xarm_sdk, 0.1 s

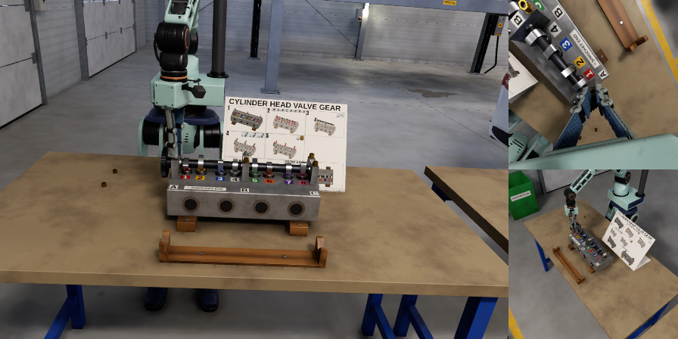R 583 48 1003, 0 1 -100, 93 -38 0, 12. Base. Camera 1587 178 1387, -92 7 -39, 5 100 7
arm.set_servo_cartesian([583.0, 48.0, 1003.0, -179.9, -0.5, 67.8])
arm.set_gripper_position(75)
base.move(0.0, 0.0, 0.0)

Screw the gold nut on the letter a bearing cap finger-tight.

arm.set_servo_cartesian([582.4, 47.2, 1003.5, -179.9, 0.1, 37.7])
arm.set_gripper_position(45)
